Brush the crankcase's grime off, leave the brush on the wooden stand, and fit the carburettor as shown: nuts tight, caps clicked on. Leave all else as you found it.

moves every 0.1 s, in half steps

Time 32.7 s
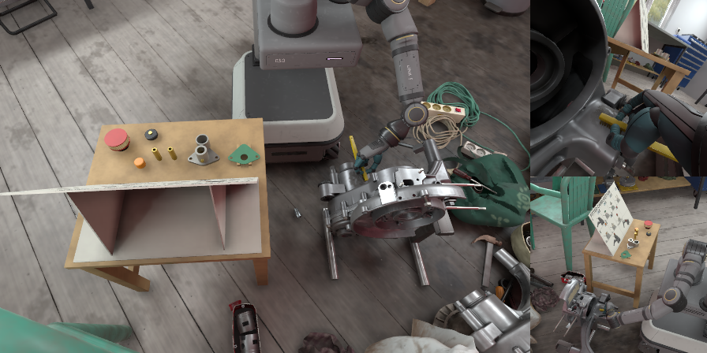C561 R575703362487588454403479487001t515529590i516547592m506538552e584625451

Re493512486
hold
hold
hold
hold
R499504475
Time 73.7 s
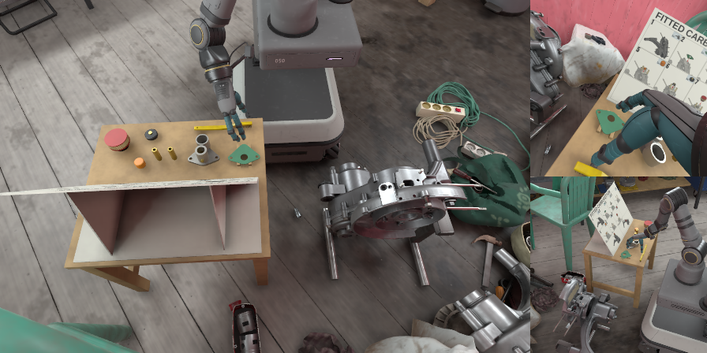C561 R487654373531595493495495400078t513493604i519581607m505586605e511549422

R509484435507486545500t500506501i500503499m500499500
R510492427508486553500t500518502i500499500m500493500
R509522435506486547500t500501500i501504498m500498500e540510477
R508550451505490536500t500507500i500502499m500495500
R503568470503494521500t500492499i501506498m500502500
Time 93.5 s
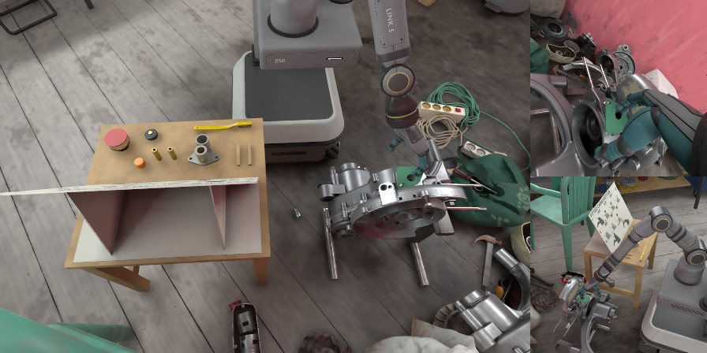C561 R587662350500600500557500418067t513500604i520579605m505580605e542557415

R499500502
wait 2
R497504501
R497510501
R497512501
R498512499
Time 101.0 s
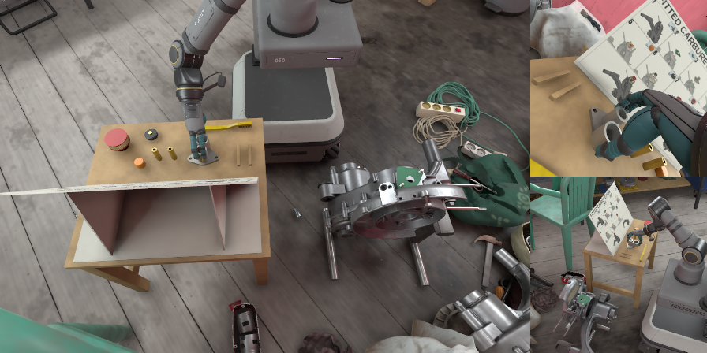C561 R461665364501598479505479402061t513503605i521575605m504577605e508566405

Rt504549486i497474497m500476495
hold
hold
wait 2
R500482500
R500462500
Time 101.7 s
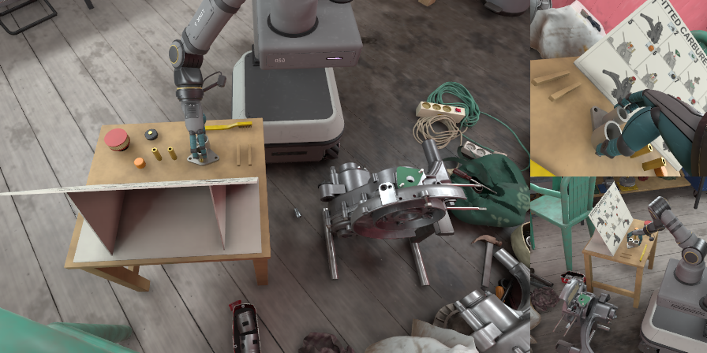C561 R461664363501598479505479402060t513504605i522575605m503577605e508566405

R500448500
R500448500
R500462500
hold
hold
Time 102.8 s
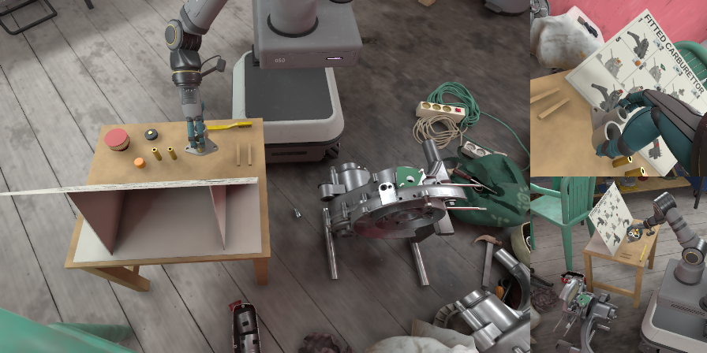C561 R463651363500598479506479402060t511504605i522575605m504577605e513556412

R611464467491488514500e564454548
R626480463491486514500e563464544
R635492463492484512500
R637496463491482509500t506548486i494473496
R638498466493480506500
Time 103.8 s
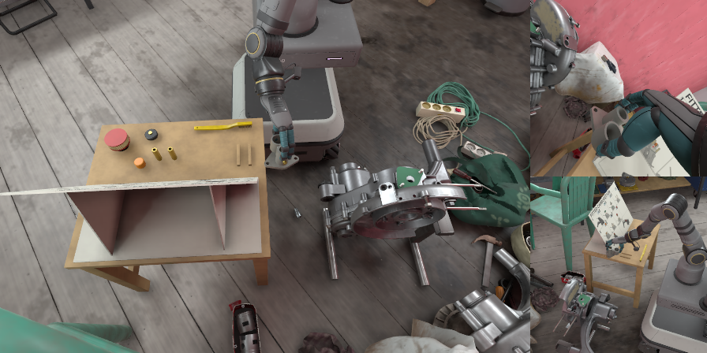C561 R514646349498595469529471409060t513503605i521575605m504577605e531546425

R640498480499480493500
R641498483499480493500
R639496487499480493500
R640496489501480494500
R641496492503480495500
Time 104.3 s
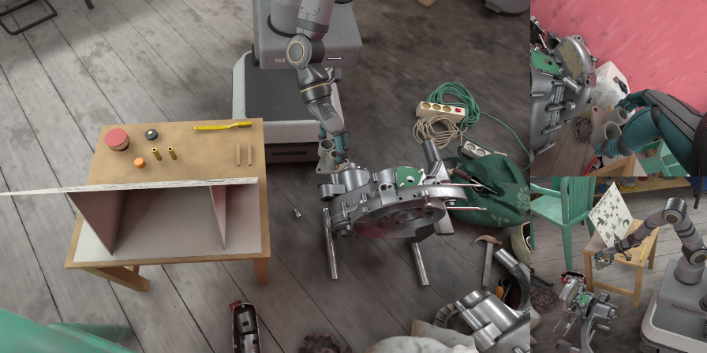C561 R541646346506595469540470414060t514503605i521575605m504576605e538547427

R642496495506480496500
R640496498508480497500
R641496501512480499500
R642496504515480501500t503548486m503476495e527512499
R639500502519480502500
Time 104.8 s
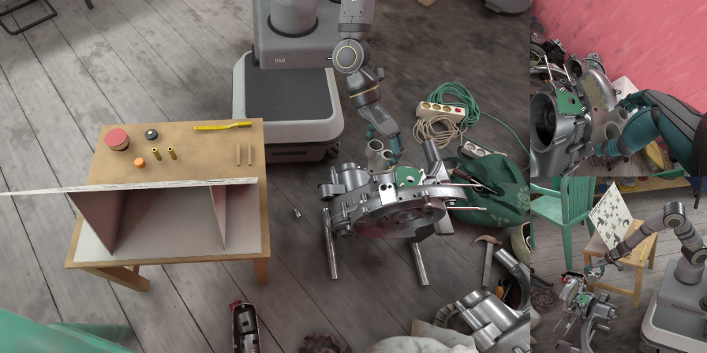C561 R567646346510596475550473417060t514503605i521575605m504576605e543548428

R624518499516484503500
R601538493513488502500
R569554491508492502500
R539558492
R516544494
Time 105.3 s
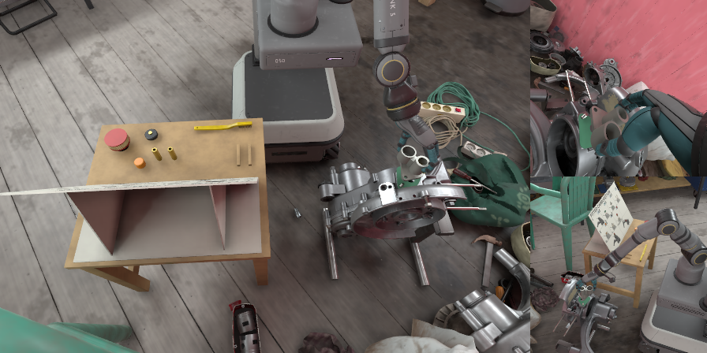C561 R588653345510599486558483420060t514503605i521575605m505577605e550555422

hold
hold
hold
hold
Rt502549486
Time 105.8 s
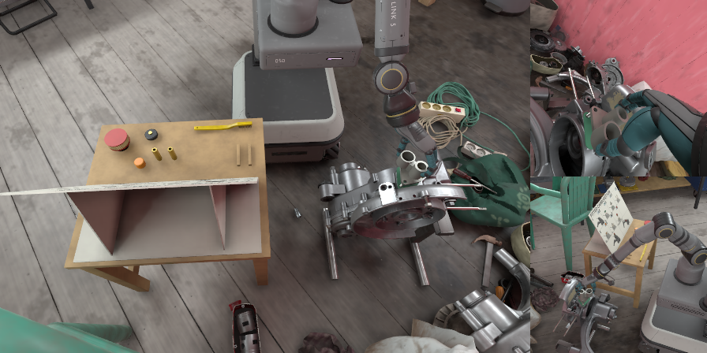C561 R589656345510599486558483421060t514503605i521575605m505577605e552557421

R500498500
R500502500499500502500
R500504500499502502500
R500506500
hold
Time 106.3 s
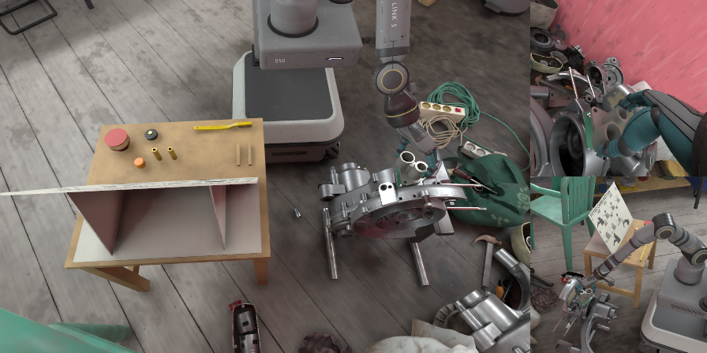C561 R589657345509599486558483421060t511503605i521575605m505577605e552557421

R498504499
R498506499
hold
R500502500
Rt506548486m502476496
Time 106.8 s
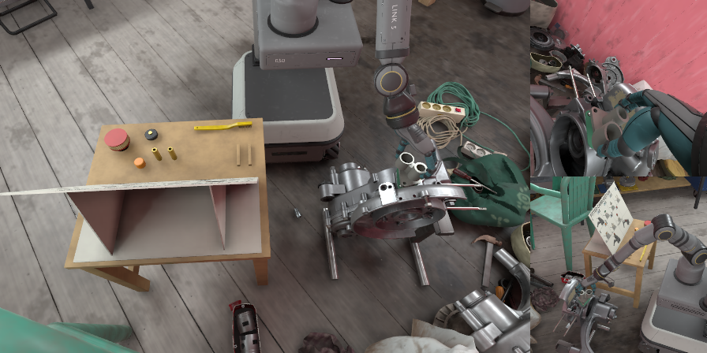C561 R589658345509599486558483420060t511503605i521575605m505577605e553558421

hold
hold
R499500502500504500500
R500500504500508500500
hold
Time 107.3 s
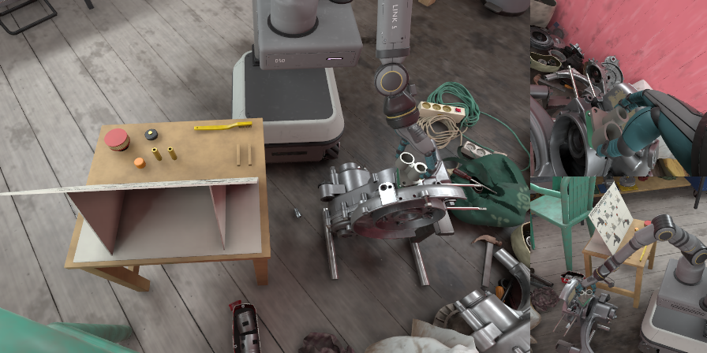C561 R589658345509599485557483419060t512503605i521575605m505577605e554558421

hold
hold
hold
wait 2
R498508499503498499500
R498518499
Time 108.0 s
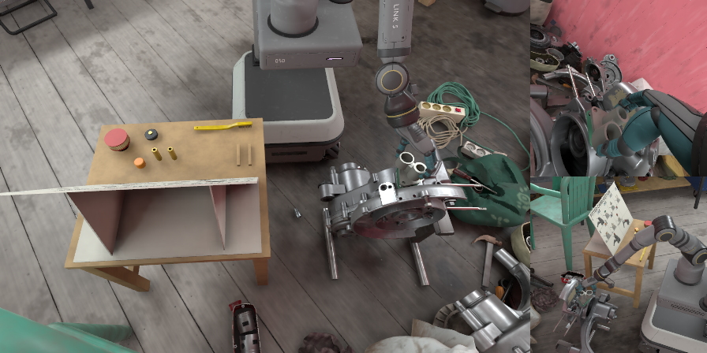C561 R589659345509599485555483418060t512503605i521575605m505577605e555558422

R498518499503498499500
hold
hold
hold
R498500499t504538493i496478498m501481497
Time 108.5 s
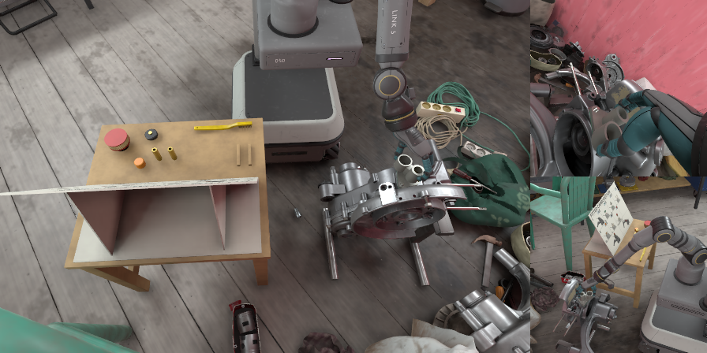C561 R589661345509599486556484419060t512503605i521575605m505577605e555560420

Rt501513500i498493500m501494500
Rt500499500i500501500m500501500
Rt500499500i500501500
Rt500499500i500502500m501502500
Rt500499499i500502500m501502500
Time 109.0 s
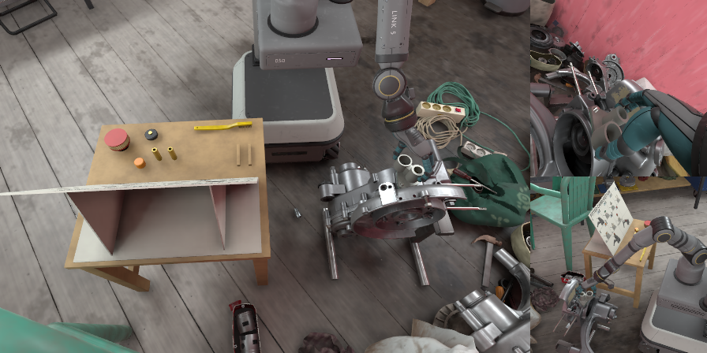C561 R589661345509599486556484419066t512500604i522578605m505579605e555560420

Rt500496499i499505500m501506500
Rt501489498i498511499m500512499
Rt501492500m500509500
Rt500497501i499504500
R500496500t500502501i500498501m500499500
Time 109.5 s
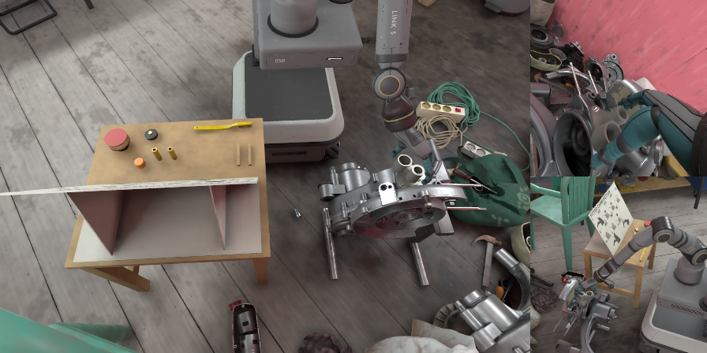C561 R589661345509599487556484419080t513491604i520589604m505590605e555560420

R500482500t500503501i500496501m500497500
R500464500i500496501m500496500
R495448502t500501500i500498500m500496500
R489440504t500501500e464462520
R482444509e466464521
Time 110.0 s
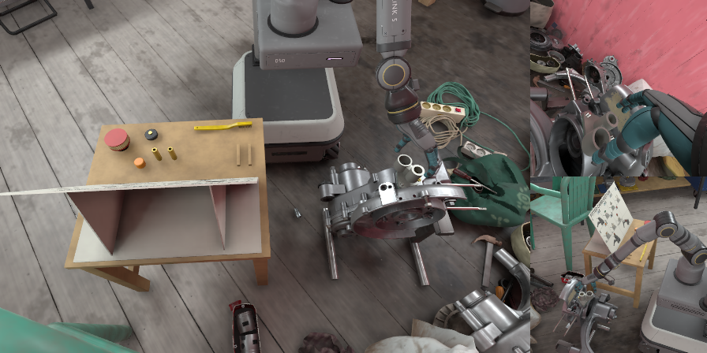C561 R588654345509599486556484419077t513494604i520584605m505585605e551556422

R479456512
R482472509
hold
hold
hold
hold
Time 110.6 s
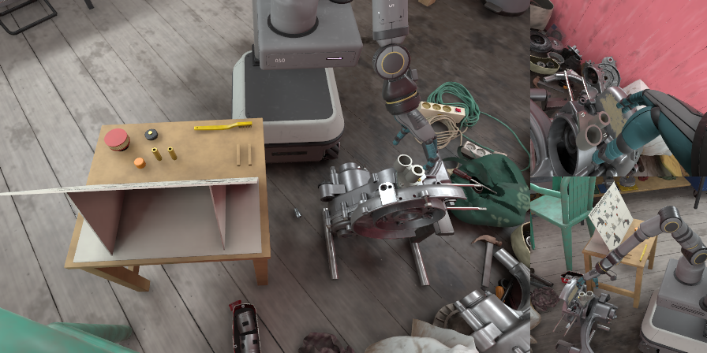C561 R586649347509599486556484419077t513494604i520584605m505585605e547551425

R472500502496502498500t500503500i500497500m500497500
R443500504493506497500t500509500i500491500m500491500
R407502504488510497500t500512500i500488500m500488500
R380502505484514497500t500511500i500489500m500488500
R365502504484516497500t500511500i500488500m500488500
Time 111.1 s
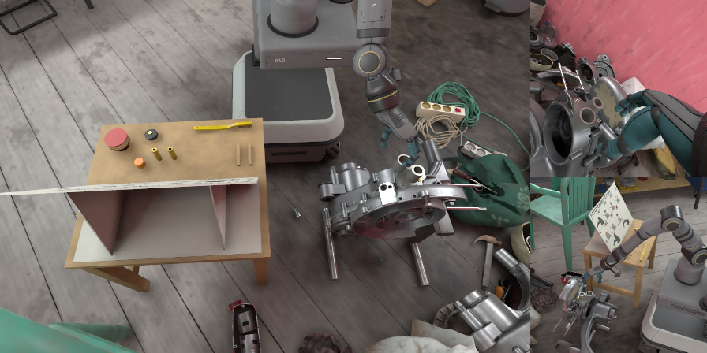C561 R575649347510598481552479417055t513505605i520573605m505573605e546550427

R358502505485516499500t500512500i500488500m500488500
R355500506487516500500t500511500i500488500m500488500e477492498
R354502508489516504500t500510500i500495500m500493500
R356502509491518505500t500503500i500495500m500495500
R355502511493518506500t500503500m500497500
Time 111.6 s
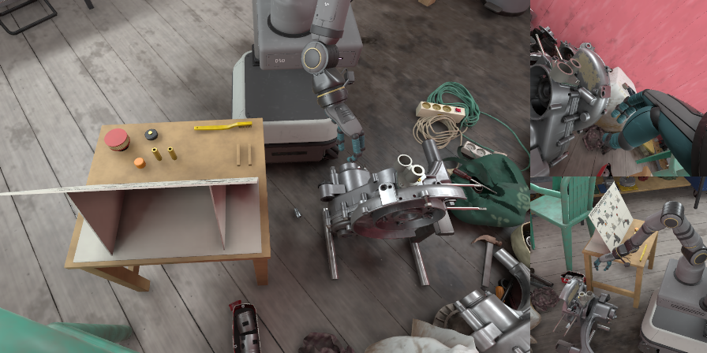C561 R547650348507596471543471415027t513519605i520559605m505559605e541548426

R355502511495518506500t500504499i500496499m500497499
R355502511497518507500t501517495i499491497m500492497
R357502512498518508500t500504499i500498499m500498499e469506476
R357502512500516509500t501510497i499495499m500496499e470510475
R356502513501516507500t499493502i501505502m500504502e469512472
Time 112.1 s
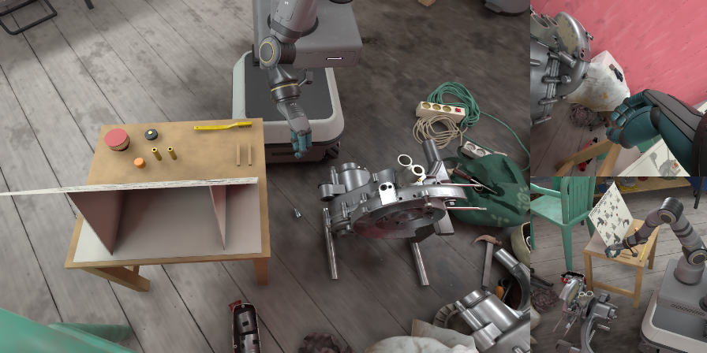C561 R518650350499595468534471411012t513529603i520553604m505553604e535549422

R356502513503516508500
R356502513504518506500
R356502513504518506500t500496501
R355502515507518503500
R355502515510516502500e455526465
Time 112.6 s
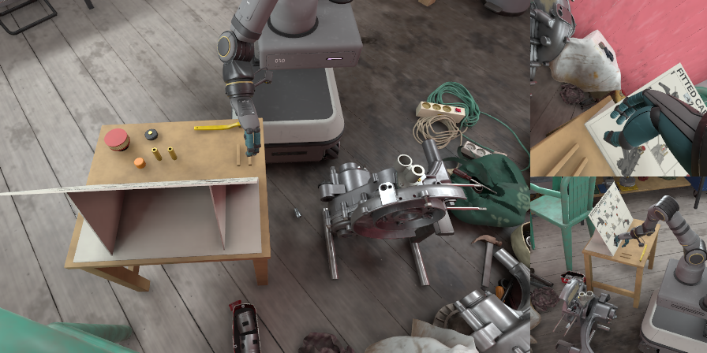C561 R493651352492595470526473407021t512523604i520557606m505557605e527552416

R355500515513516500500e451532463
R355502515517516497500e447536462
R355502517520518494500e440540463
R355502517525516490500e433548464
R357502516529516485500e426556465
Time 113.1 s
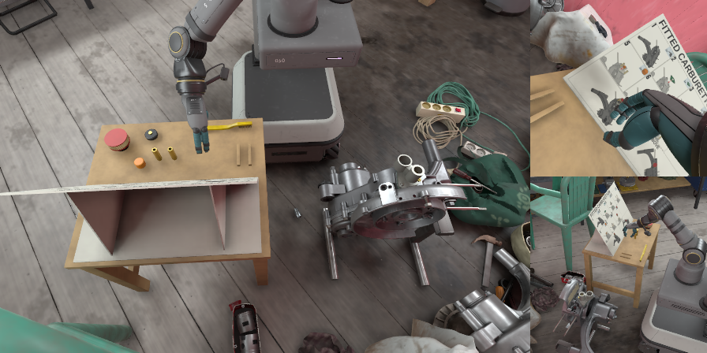C561 R462651356492598483514484402022t513522604i520557606m505557605e516559408

R364506515532516484500e422564467
R391520515527512486500e432562474
R426534511518510491500
R462532506
hold
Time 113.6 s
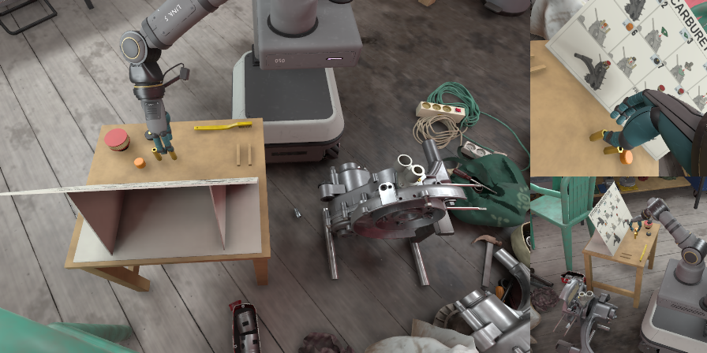C561 R442655359500600499506499400022t513522604i520557606m505557605e504571403

R494508499502500501500
hold
hold
R500500500500500500500
hold
R502512501
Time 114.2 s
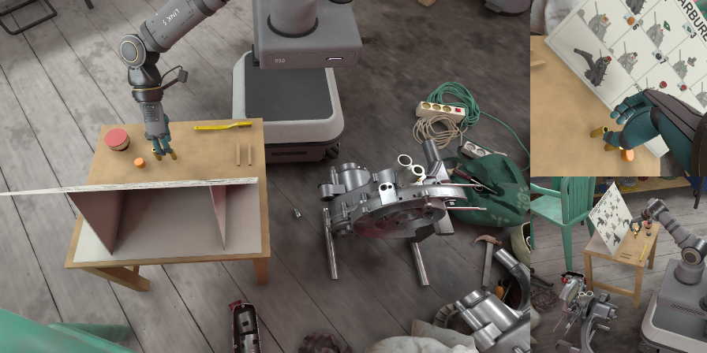C561 R442656359500600500506500400022t513522604i520557606m505557605e503572403

R501524503500502500500
R501534503
R499536502
R500526500
hold
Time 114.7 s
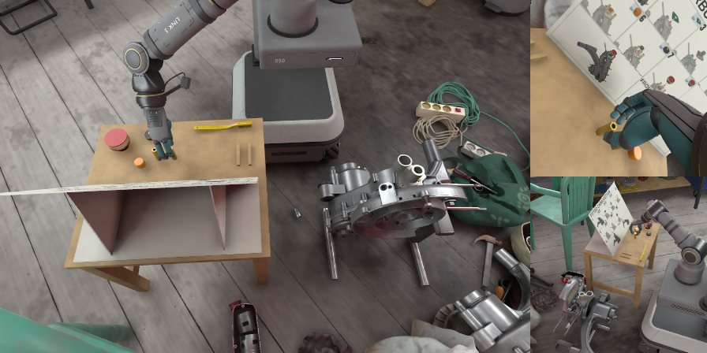C561 R442662359500600500505500400022t513522604i520557606m505557605e502574402

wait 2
R500500500
hold
Rt500504500i500496500m500497500
Rt500506500i500494500m500495500
Ri500494500
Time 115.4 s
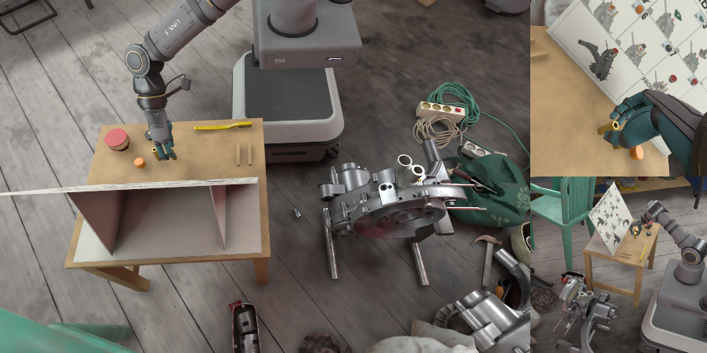C561 R442663359500600500505500400019t513524605i520555606m505556605e502574402

Rt500505500i499494500m500495500
Rt500504500i500494500m500495500
Rt500504500i500494500m500495500
Rt500500499i500493500
Rt500504499i499498499m500499499
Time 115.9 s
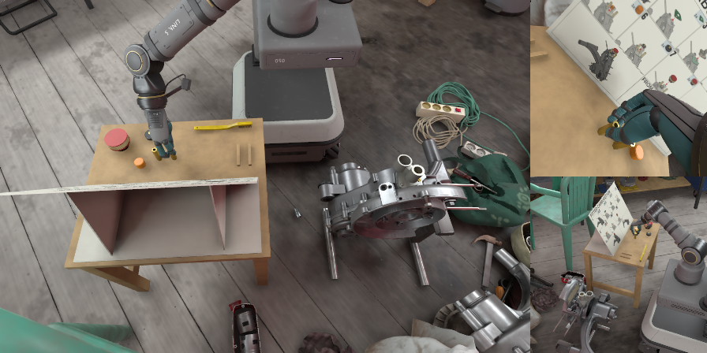C561 R442662359500600500505500400007t513528605i521546606m505549606e502574402

Rt501509497i499497498m500497498
Rt501513496i499497498m500496498
Ri499496498m500495497
Rm500494497
hold
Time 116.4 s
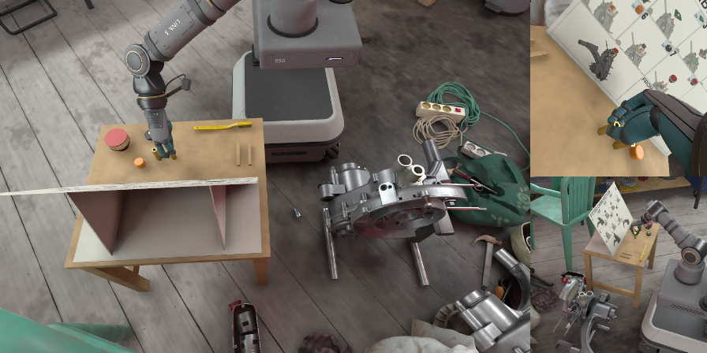C561 R442663359500600500505500400004t513531604i520545605m505549605e502574402

hold
R500480500
R500462500
R500450500
R500450500
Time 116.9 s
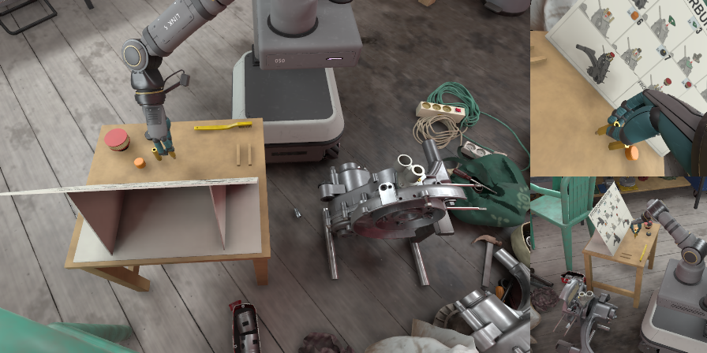C561 R442658359500600500505500400004t513531604i520545605m505549605e503572403

R500464500
R500478500
hold
hold
hold
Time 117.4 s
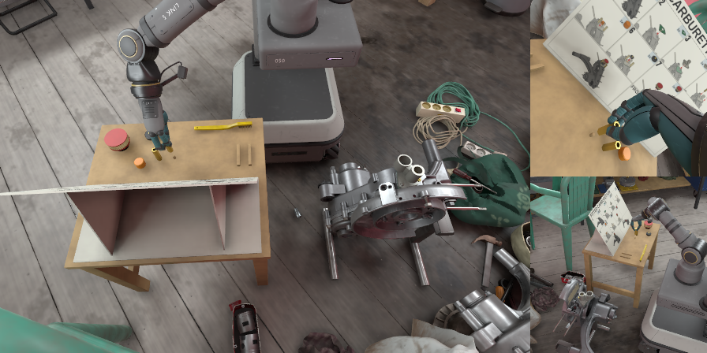C561 R442654359500600500505500400004t513531604i520545605m505549605e504570404

hold
R510476498497500501500
R524454496494498504500
R558450490487496509500
R594462485479492512500
R623480483473490514500e579434538
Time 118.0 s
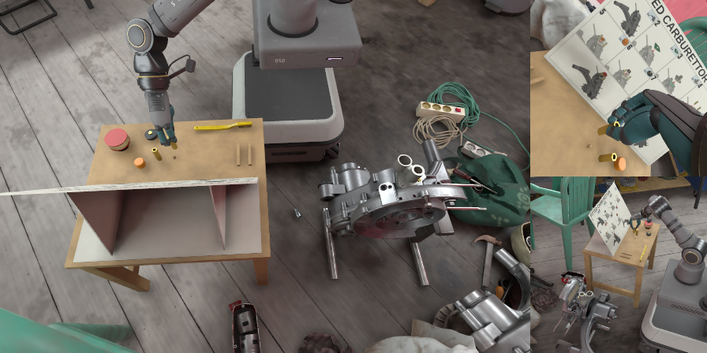C561 R449647358496600494507494400004t513531604i520545605m505549605e510563407

R637490481473490514500
R644496482475490510500
R645500483479488508500
R645500483483488503500
R645500483485488499500
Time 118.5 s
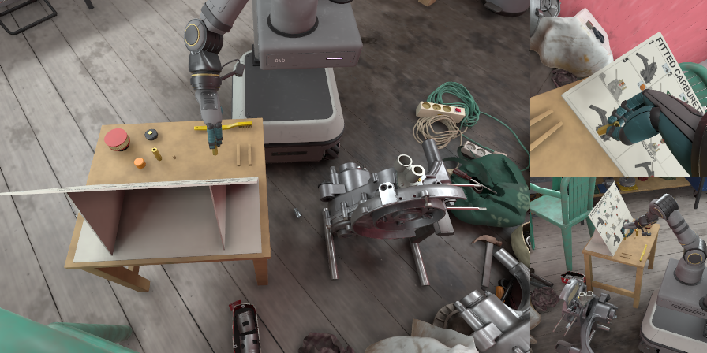C561 R476646353490597477515478404004t513531604i520545605m505549605e524552416

R643500484488488497500e547474540
R645500485491486496500e545480537
R645498485494486495500e543482536
R644498487494486493500e537484533
R643498488497488492500e536486532
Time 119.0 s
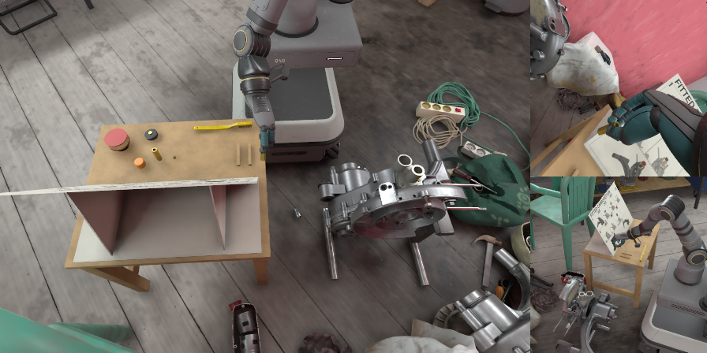C561 R504646350494595470523472407004t513531604i520545605m505549605e532548423

R643498488498488490500e533490529
R642498490500488491500e534494527
R644498491501486489500
R644498491502486490500
R646498492502486492500
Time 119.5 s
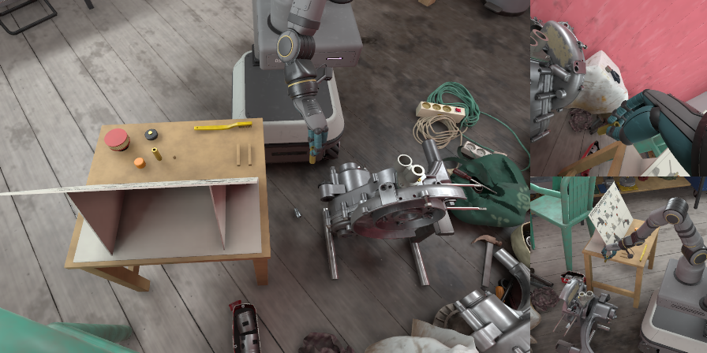C561 R530645348502595469528470409004t513531604i520545605m505549605e539546429

R645498494505486494500
R646498496507488494500
R646496496511488496500
R645496498512488499500
R645496498516488503500
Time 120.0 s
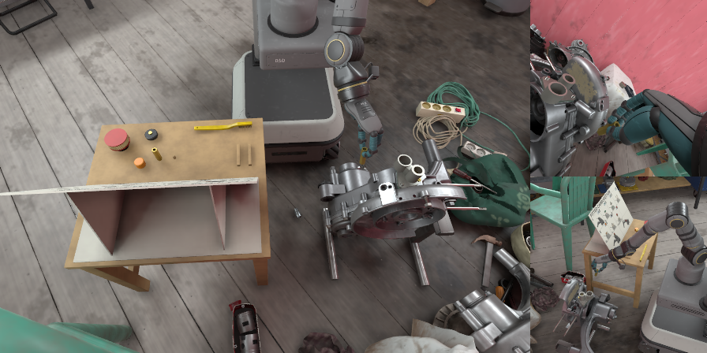C561 R558645347508596474534473410004t513531604i520545605m505549605e545547431

R647496499519488507500
R647498499523488511500
R644500500526490515500
R631512494524492516500
R613530492518494513500
